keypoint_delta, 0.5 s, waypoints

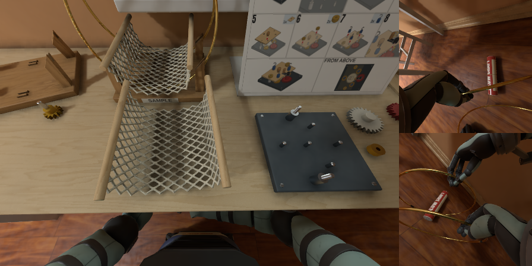R -18 783 82, 0 98 -19, -3 19 98, 0, tips 12 47 100, 17 35 102, 4 38 104. L -108 778 159, 32 88 -34, 84 -43 -32, 0, tips 9 -42 102, 17 -40 104, 3 -44 106. Base. Head 0 32. Camera 1063, 0 87 49, 100 0 0

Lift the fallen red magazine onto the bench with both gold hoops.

R494498491486506528484502528t504513492i499490495m500493496 L498499504503495491504496491t498490495i500506498m501507496 E501500
